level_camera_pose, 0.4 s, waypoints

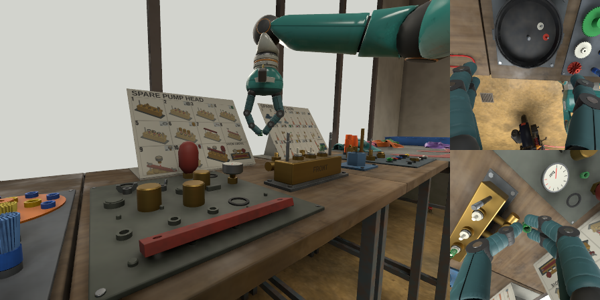R 94 -4 503, -4 100 1, -98 -4 21, 3, tips 0 -12 145, 12 7 146, -12 10 146. L -577 -65 -107, 0 100 0, 82 0 57, 126, tips 0 75 145, 12 -74 147, -12 -74 147. Base. Head -34 6. Camera 127, 0 10 99, 100 0 0
R524499376496600501402496521003t500500500i500500500m500500500 L356484223500600500582500557126t500500500i500500500m500500500 B500500500 E500500

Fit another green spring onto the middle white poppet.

R548498377497600503432496573000t500502499m500498499
